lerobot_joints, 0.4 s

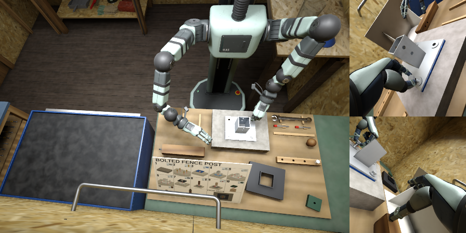R joints 113 23 -2 81 -67 -4 -61, 590 -134 145, 31 53 -79, 39 69 62, 81, tips 13 -10 103, 18 89 104, 3 90 105, -11 90 102. L joints 142 12 12 133 -2 29 -27, 453 127 114, 10 -4 -99, -92 39 -10, 4, tips 13 -29 104, 13 -53 105, 5 -38 53, -9 -36 47. Torso joints 708. Base. Camera 889 -161 1136, -38 -12 -92, -10 99 -9
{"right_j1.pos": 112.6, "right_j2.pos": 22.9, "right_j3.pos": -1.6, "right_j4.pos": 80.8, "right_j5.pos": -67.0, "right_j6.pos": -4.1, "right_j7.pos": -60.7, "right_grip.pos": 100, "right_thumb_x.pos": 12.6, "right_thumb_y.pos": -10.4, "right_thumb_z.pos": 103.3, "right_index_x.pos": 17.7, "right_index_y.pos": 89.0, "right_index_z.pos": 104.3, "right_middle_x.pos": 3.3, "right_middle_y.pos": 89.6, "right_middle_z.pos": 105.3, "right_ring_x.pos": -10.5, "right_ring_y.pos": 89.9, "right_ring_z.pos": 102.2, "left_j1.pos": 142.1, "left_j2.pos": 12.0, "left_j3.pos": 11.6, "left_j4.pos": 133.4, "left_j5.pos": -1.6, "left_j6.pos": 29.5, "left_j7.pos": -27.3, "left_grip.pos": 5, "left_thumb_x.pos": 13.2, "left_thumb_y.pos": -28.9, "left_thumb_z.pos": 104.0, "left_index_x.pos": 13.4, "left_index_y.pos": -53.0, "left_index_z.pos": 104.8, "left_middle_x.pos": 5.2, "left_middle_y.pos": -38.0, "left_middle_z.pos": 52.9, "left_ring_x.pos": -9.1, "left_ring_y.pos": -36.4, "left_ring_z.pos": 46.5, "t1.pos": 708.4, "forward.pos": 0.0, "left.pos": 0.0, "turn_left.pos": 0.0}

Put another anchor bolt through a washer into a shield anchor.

{"right_j1.pos": 112.6, "right_j2.pos": 22.9, "right_j3.pos": -1.6, "right_j4.pos": 80.8, "right_j5.pos": -67.1, "right_j6.pos": -4.1, "right_j7.pos": -60.7, "right_grip.pos": 100, "right_thumb_x.pos": 12.5, "right_thumb_y.pos": -10.3, "right_thumb_z.pos": 103.3, "right_index_x.pos": 17.8, "right_index_y.pos": 89.0, "right_index_z.pos": 104.3, "right_middle_x.pos": 3.3, "right_middle_y.pos": 89.6, "right_middle_z.pos": 105.3, "right_ring_x.pos": -10.6, "right_ring_y.pos": 89.9, "right_ring_z.pos": 102.2, "left_j1.pos": 142.5, "left_j2.pos": 11.2, "left_j3.pos": 11.7, "left_j4.pos": 132.8, "left_j5.pos": -0.7, "left_j6.pos": 27.3, "left_j7.pos": -26.1, "left_grip.pos": 0, "left_thumb_x.pos": 14.7, "left_thumb_y.pos": -43.8, "left_thumb_z.pos": 98.5, "left_index_x.pos": 15.3, "left_index_y.pos": -39.6, "left_index_z.pos": 100.4, "left_middle_x.pos": 5.2, "left_middle_y.pos": -37.5, "left_middle_z.pos": 53.6, "left_ring_x.pos": -9.1, "left_ring_y.pos": -36.4, "left_ring_z.pos": 46.4, "t1.pos": 708.5, "forward.pos": 0.0, "left.pos": -0.1, "turn_left.pos": 0.0}
